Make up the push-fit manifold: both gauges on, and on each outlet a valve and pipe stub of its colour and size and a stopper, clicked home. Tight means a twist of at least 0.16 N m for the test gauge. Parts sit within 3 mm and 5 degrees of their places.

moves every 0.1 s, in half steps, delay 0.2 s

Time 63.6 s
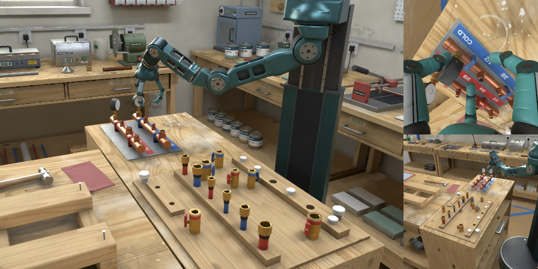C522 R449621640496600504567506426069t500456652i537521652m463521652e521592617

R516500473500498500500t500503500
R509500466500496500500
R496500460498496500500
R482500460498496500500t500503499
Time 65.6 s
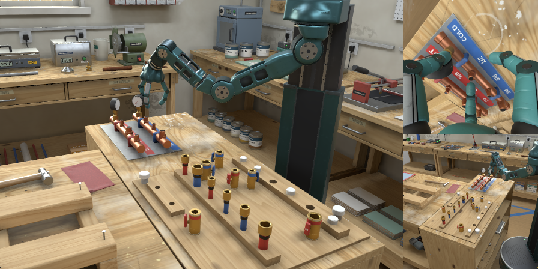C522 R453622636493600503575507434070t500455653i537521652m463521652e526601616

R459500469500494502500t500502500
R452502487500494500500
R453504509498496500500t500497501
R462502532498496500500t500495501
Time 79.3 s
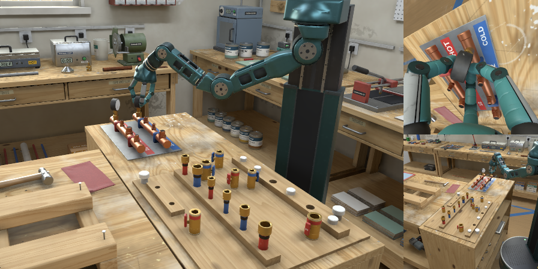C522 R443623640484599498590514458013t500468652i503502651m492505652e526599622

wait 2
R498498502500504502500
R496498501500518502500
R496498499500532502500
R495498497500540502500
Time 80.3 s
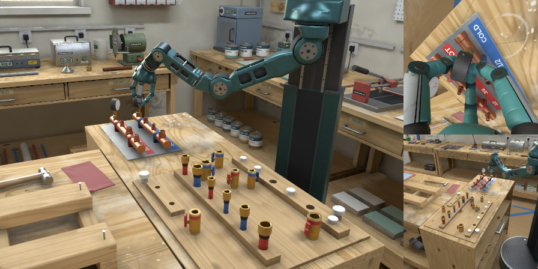C522 R442623639484599502575514435013t500468652i503502651m492504652e524598618

R494498499500542502500
R494496501500528502500m527484478
hold
Rm526485479
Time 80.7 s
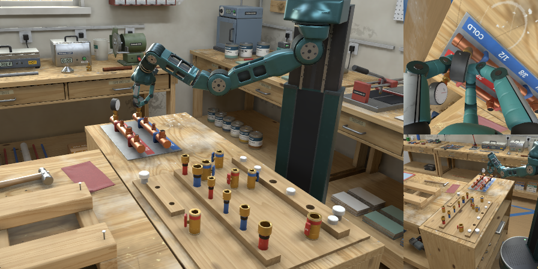C522 R442624638486599507556514418013t500465653i502501650m493504652e521593614

hold
Rt500522493i482489486m520488485
R497496507501498504500t500507498i493496496m507496496
R497496507499488504500t500499500i501500500m499500500
R497498507499490504500t500498500
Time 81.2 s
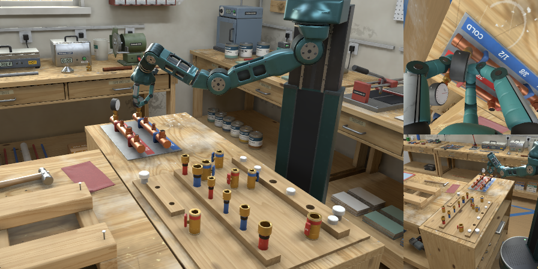C522 R442623638486599507556514418014t500465653i502501650m493504652e521592614

Rt500498500i501501500m499501500
Rt500497500i502501499m499500499
Rt500495500i506504500m495503499
Rt500490500i517510501m483510499
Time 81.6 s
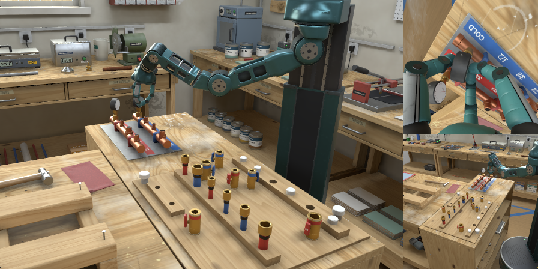C522 R442623639485599506562514422018t500464653i504502651m491505653e522594615

Ri522513502m474515499
Rt500496500i520512502m472516499
Rt500501500m478512499
Rt500503500m497502501
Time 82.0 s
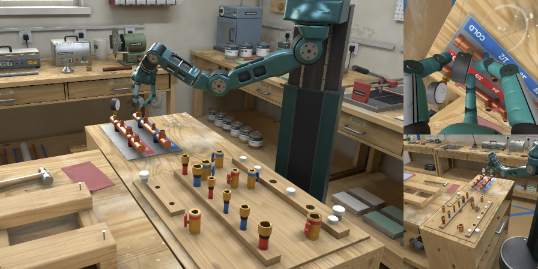C522 R442623639484599506561514422043t500455653i517510651m479512651e522594615

Rt500504500m505497502
Rt500505500m509495502
Rt500505500
Rt500505500
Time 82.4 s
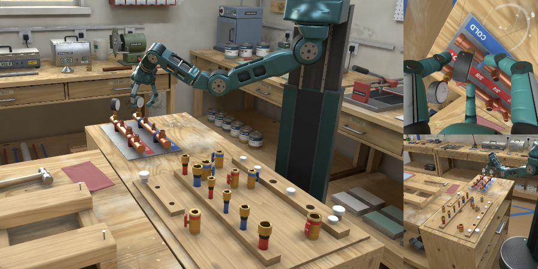C522 R441623639484599506561514422063t500457653i530517652m464521652e522594615

R500492500t500505500e502496500
R500480500e502484500
R500464500e500468500
R500454500e500458500
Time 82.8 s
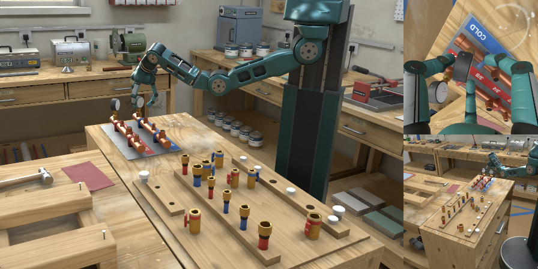C522 R441623639484599506561514422055t500463653i530517652m470518653e522594615

R502450500e500456500
R502454500e500458500
R500458500e500460500
R500462500e500462500
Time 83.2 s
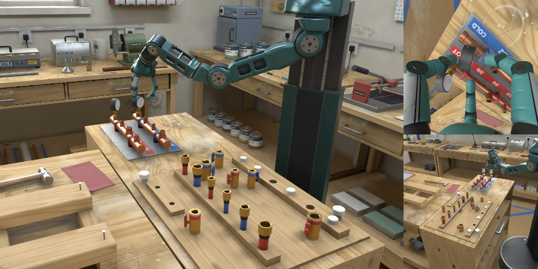C522 R441614639484599506561515422053t500465653i530517652m470517653e522586615

R500464500e502462500
R500458500e502460500
R500460500e502460500
R500458500e500460500
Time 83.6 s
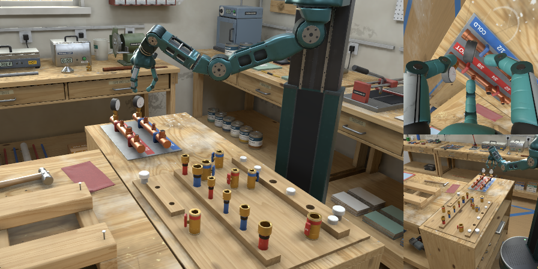C522 R441606639484599506561514422053t500465653i530517652m470517653e522578615

R500462500e502462500
R500462500e502462500
R500462500e502462500
R500466500e502464500
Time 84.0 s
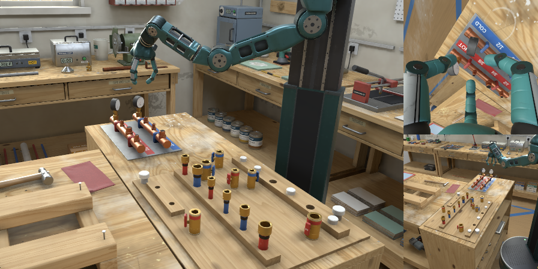C522 R441597639484599506561515422053t500465653i530517652m470517653e521569615

R500476500e504470499
Re504484499
hold
hold
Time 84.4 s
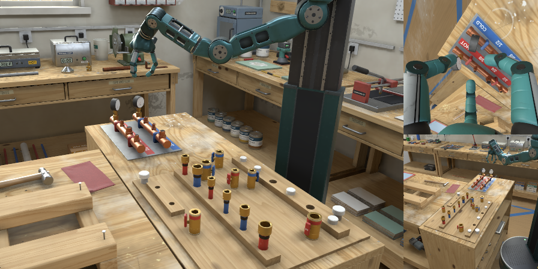C522 R441591639484599506561515422053t500465653i530517652m470517653e522562615

hold
hold
R502500484500496500500
R501504465500494500500
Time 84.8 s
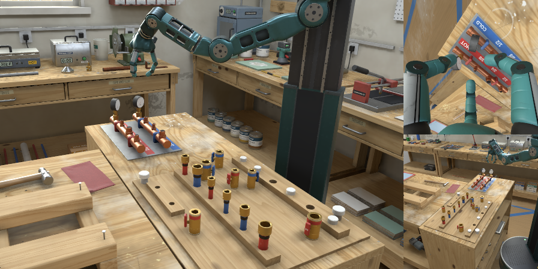C522 R441591639484599506561514422053t500465653i530517652m470517653e522562615

R500510441500490500500
R500512425500486498500
R505516406500482498500
R509518396500480498500
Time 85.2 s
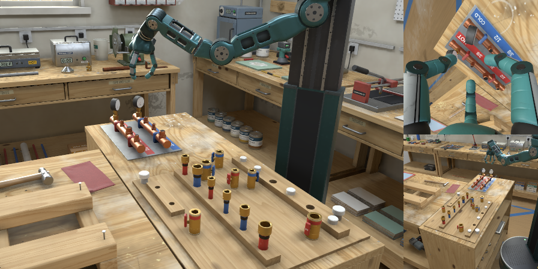C522 R441592631484599505565514425053t500465653i530517652m470517653e523563612

R515520391499478496500
R519520390499478496500
R523520390499478496500
R527520391499478496500
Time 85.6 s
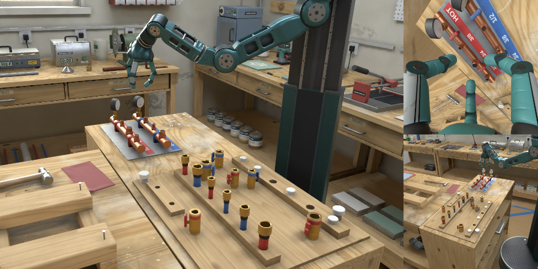C522 R444596610486599503575513435053t500465653i530517652m470517653e525568602

R532518395499478496500
R536520396500478498500
R540520397498478498500
R544518399499476496500
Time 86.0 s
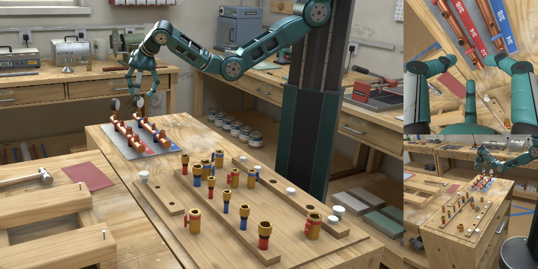C522 R450600587487599501585511448053t500465653i530517652m470517653e529573592

R550518400499476496500
R553518402499476496500
R559520407499476496500
R562518408499476496500
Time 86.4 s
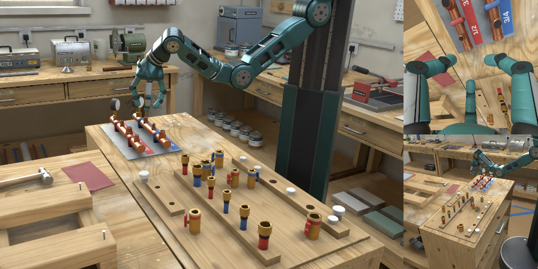C522 R460604567489599499592510463053t500465653i530517652m470517653e536578583

R566518412499476496500
R571518413501476496500
R575518419502476498500
R578520422500476498500
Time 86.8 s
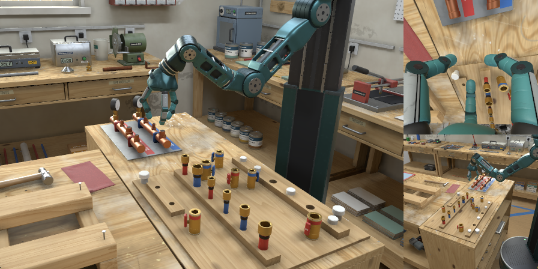C522 R473608548492600498598507479053t500465653i530517652m470517653e544583576

R582518426499474496500
R587518429501474496500
R590518435501474496500
R592518438501474496500
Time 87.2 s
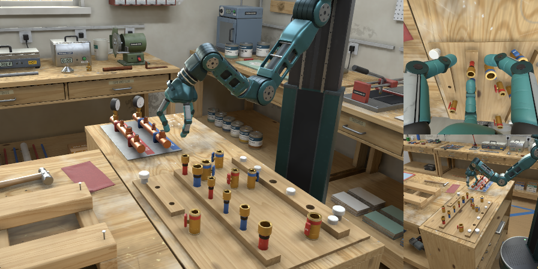C522 R490612532494600497600506497053t500465653i530517652m470517653e553588570

R595518442501474496500
R598518448501472496500
R600518453502472498500
R601516459502472498500
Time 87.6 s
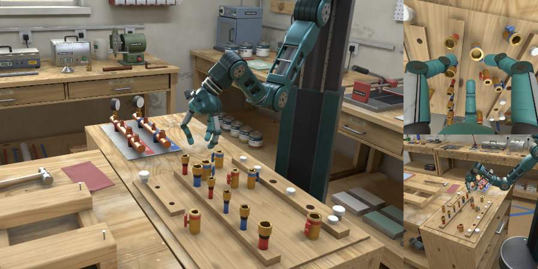C522 R509615520497600498599503516053t500465653i530517652m470517653e564593567

R602518465501474496500
R597518472501474496500
R584516480502478498500
R567514486502482498500
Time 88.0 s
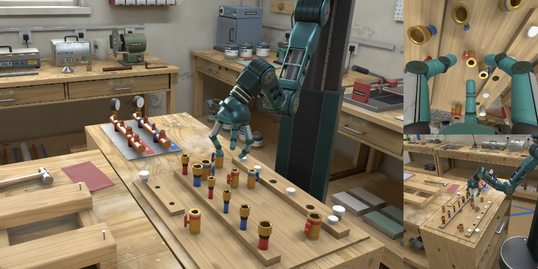C522 R530619512499600499594502535053t500465653i530517652m470517653e574597567

R545512492502488498500
R526508496500492498500
R512504498500496498500
R504502499
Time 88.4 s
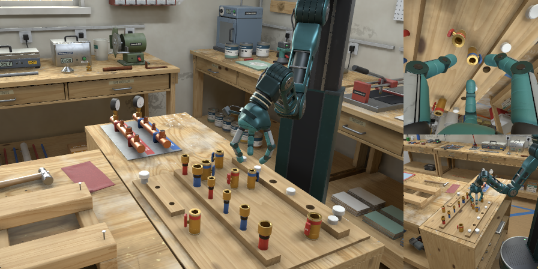C522 R543622510500600500589500545053t500465653i530517652m470517653e581600568

hold
hold
R500518500500494500500t500506500i496498500m504497500
R500536500500486500500
R500546502500486500500t500506500i496498500m504497500
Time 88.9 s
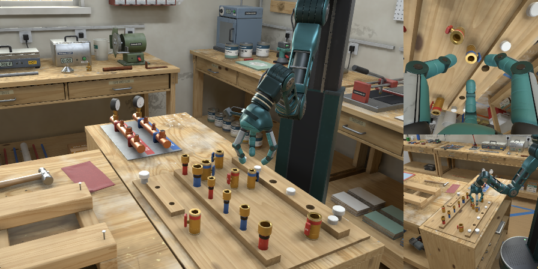C522 R544622510500600500588500547053t500465653i530517652m470517653e582600568

R500544502500490500500t500506500i496498500m504497500
R500536500t500506500i496498500m504497500
R500526500t500506500i496498500m504497500
R500514500t500506500i496498500m504497500
